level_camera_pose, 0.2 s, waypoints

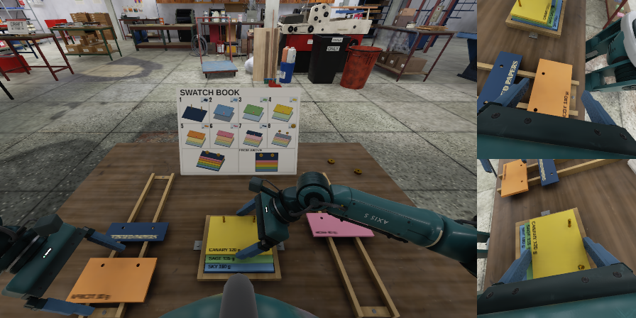R 8 436 243, -67 75 0, 0 0 100, 101. L -273 421 141, 67 74 -3, -3 -1 -100, 102. Base. Head 0 39. Camera 477, 0 64 77, 100 0 0
R502609311433575500500500600101 L432605285567574497497499400102 B500500500 E500500

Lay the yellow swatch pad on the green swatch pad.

R502609311433575500500500600110 L431607286567574499499499400102
